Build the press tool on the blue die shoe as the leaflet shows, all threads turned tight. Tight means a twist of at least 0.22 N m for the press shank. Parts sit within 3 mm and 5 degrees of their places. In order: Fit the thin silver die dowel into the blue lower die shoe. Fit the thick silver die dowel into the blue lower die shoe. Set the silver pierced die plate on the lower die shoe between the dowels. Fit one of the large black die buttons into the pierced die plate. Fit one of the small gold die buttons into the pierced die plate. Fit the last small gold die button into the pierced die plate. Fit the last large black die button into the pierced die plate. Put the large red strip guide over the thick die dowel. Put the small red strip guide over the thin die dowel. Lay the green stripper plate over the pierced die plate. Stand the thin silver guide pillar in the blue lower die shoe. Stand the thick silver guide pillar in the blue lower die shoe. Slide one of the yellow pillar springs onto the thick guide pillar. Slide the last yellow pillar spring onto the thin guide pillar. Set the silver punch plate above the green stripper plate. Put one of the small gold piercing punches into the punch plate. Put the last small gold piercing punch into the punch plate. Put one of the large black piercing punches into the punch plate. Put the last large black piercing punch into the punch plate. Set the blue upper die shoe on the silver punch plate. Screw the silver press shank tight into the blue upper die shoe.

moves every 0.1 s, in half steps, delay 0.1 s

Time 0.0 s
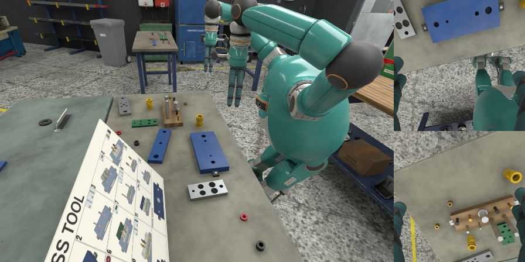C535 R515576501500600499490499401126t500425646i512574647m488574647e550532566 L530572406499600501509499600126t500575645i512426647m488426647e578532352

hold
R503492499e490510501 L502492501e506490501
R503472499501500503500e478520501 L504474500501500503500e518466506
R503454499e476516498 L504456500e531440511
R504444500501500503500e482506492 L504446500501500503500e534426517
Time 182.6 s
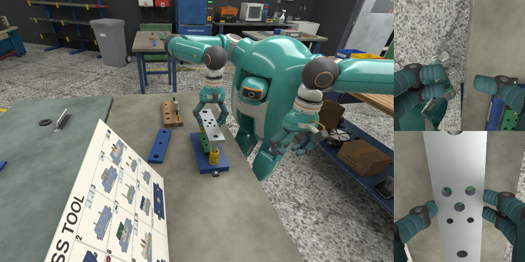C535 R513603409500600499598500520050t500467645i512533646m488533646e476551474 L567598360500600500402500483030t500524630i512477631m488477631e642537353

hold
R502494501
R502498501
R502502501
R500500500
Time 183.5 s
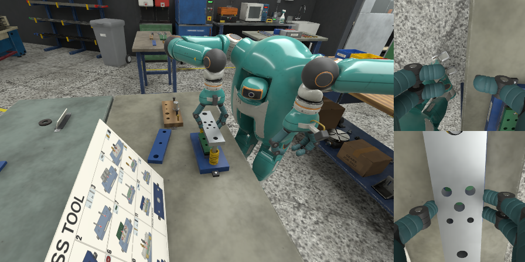C535 R513605409500600499598500520050t500467645i512533646m488533646e476553474 L567598360500600500402500483030t500524630i512477631m488477631e642537353

R500502500
R500502500
R500502500
R502504501
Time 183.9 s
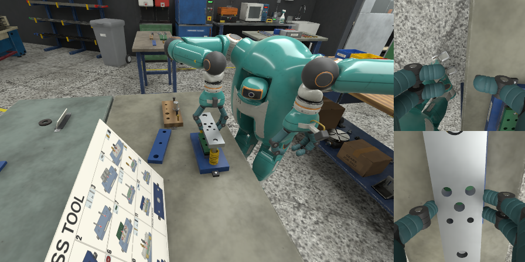C535 R513608409500600499598500520050t500467645i512533646m488533646e476554474 L567598360500600500402500483030t500524630i512477631m488477631e642537353

R502504501
R502502501
R500502500
R499502502
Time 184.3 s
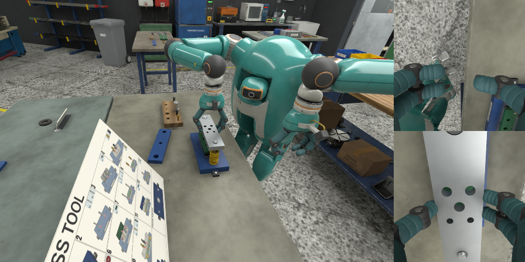C535 R513610409500600499598500520050t500467645i512533646m488533646e476556474 L567598360500600500402500483030t500524630i512477631m488477631e642537353

R501502503
R502502501
R500504500
R500502500
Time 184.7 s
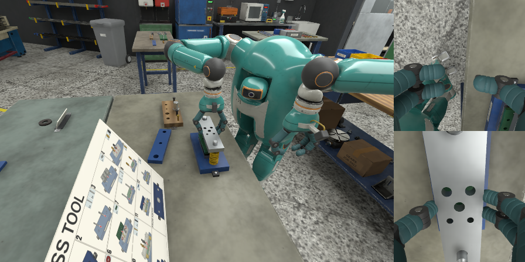C535 R513613409500600499598500520050t500467645i512533646m488533646e476557474 L567598360500600500402500483030t500524630i512477631m488477631e642537353

R502502501
R502502501
R502502501
R500500500e499498502
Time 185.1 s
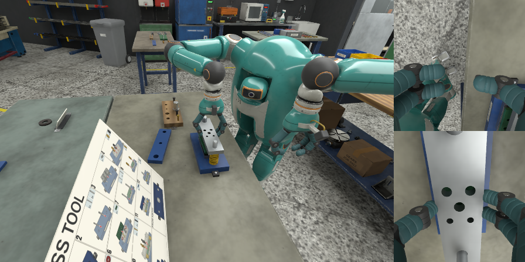C535 R513615409500600499598500520050t500467645i512533646m488533646e476559474 L567598360500600500402500483030t500524630i512477631m488477631e642537353

R500498500e499498502
R500498500e499498502
Re500498500
hold
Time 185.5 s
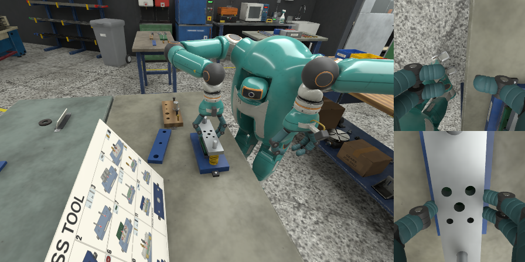C535 R513616409500600499598500520050t500467645i512533646m488533646e476559474 L567598360500600500402500483030t500524630i512477631m488477631e642537353

R502498501500500500500
hold
hold
R501504503t500529490i500477494m500477494
